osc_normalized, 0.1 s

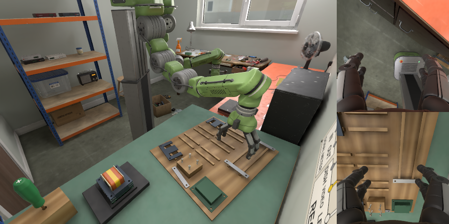R 500 -542 934, -1 0 -100, 78 -63 -1, 110, tips 18 -63 147, 18 62 147, -18 63 147, -18 -63 147. L 450 251 846, 0 0 -100, 0 -100 0, 126, tips 18 74 147, 18 -74 147, -18 -74 147, -18 74 147. Base. Camera 349 -1036 1378, -19 82 -54, 98 21 -3

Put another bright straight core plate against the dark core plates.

[0.148, 0.084, -0.016, -0.003, -0.001, -0.009, -0.74, 0.000, 0.000, 0.000, 0.000, 0.000, 0.000, 0.000, 0.000, 0.000, 0.000, 0.000, 0.000, 0.000, 0.000, 0.000, 0.000, 0.000, 0.000, -1.00, 0.000, 0.000, 0.000, 0.000, 0.000, 0.000, 0.000, 0.000, 0.000, 0.000, 0.000, 0.000, 0.000, 0.000, 0.000]
